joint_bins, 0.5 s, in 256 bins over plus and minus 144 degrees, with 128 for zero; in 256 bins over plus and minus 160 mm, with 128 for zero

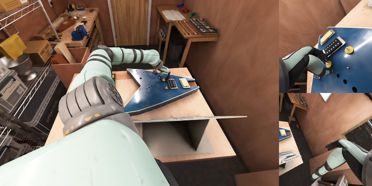R joints 147 41 -86 88 -103 109 -138, 339 38 574, 0 0 -100, 100 0 0, 81, tips 13 -10 103, 18 89 104, 3 90 105. L joints 25 77 -41 76 108 -43 -12, 467 510 58, -2 0 -100, -96 27 2, 24, tips 12 -21 105, 20 -58 106, 6 -57 105. Torso joints 434. Base. Head 60 49. Camera 30 72 603, 33 57 -75, 87 -50 0

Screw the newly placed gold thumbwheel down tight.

128 128 128 128 128 128 128 255 128 128 128 128 128 128 128 128 128 128 126 128 140 86 109 209 72 128 127 128 128 129 128 128 128 128 129 128 128 128 128 128
